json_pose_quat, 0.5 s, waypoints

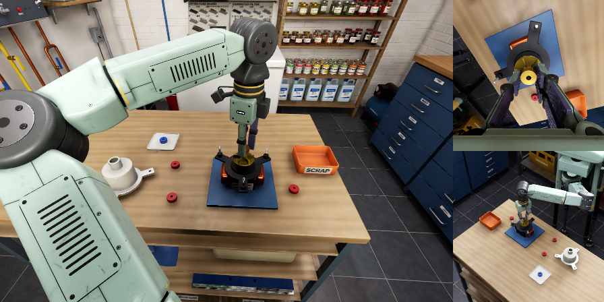R 632 -147 140, 0 0 -100, 81 -58 0, 26. Base. Camera 239 -17 474, 75 -16 -65, -21 -98 0
{"arm": {"position": [0.632, -0.147, 0.140], "rotation": [0.001, 0.889, 0.458, 0.000], "gripper": 0.026}, "base": [0.000, 0.000, 0.000]}

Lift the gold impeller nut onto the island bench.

{"arm": {"position": [0.641, -0.103, 0.167], "rotation": [0.001, 0.910, 0.414, 0.000], "gripper": 0.017}}
